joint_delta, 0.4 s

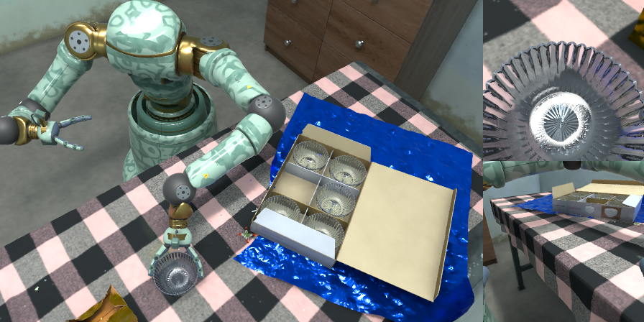R joints 50 37 -12 115 128 -79 39, 385 -71 118, -24 97 -7, 97 24 4, 83, tips 0 -50 96, 0 49 97. L joints -58 135 71 89 54 -54 159, 642 214 38, 74 10 -67, 14 -99 0, 83, tips 0 51 95, 0 -50 96. Torso joints 46. Camera 906 357 796, -60 -6 -80, -17 98 5

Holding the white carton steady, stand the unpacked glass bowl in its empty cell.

R506496492503490503499495t500507500i500493500 L502500500499503499498490t500486504i500522505
